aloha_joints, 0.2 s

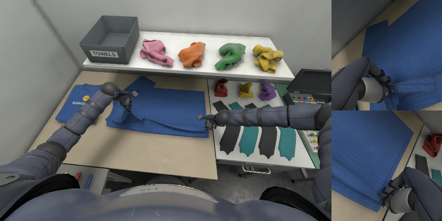R joints 71 44 -122 95 38 -44 87, 459 -234 64, -29 1 -96, 96 -5 -29, 0, tips 13 39 125, 22 50 125, 4 50 126, -12 47 122, -28 49 109. L joints 25 34 -32 94 31 -76 27, 533 246 149, -23 1 -97, -97 5 24, 0, tips 14 -39 125, 21 -52 126, 5 -51 125, -12 -47 122, -27 -48 110. Torso joints 884. Base. Head 3 57. Camera 119 4 782, 54 3 -84, 5 -100 0
[0.429, 0.597, -0.563, 1.638, 0.541, -1.333, 0.464, 0.00, 0.014, -0.039, 0.125, 0.021, -0.052, 0.126, 0.005, -0.051, 0.125, -0.012, -0.047, 0.122, -0.027, -0.048, 0.110, 1.241, 0.766, -2.132, 1.667, 0.670, -0.766, 1.520, 0.00, 0.013, 0.039, 0.125, 0.022, 0.050, 0.125, 0.004, 0.050, 0.126, -0.012, 0.047, 0.122, -0.028, 0.049, 0.109, 0.884, 0.000, 0.000, 0.000, 0.053, 1.001]

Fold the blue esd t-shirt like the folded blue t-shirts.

[0.504, 0.533, -0.588, 1.482, 0.532, -1.292, 0.412, 0.00, 0.019, -0.076, 0.105, 0.019, -0.031, 0.117, 0.005, -0.040, 0.120, -0.012, -0.047, 0.122, -0.027, -0.048, 0.110, 1.252, 0.737, -2.137, 1.603, 0.764, -0.730, 1.452, 0.00, 0.019, 0.076, 0.106, 0.018, 0.029, 0.115, 0.005, 0.040, 0.120, -0.012, 0.048, 0.122, -0.028, 0.049, 0.109, 0.884, 0.000, 0.000, 0.000, 0.054, 1.001]
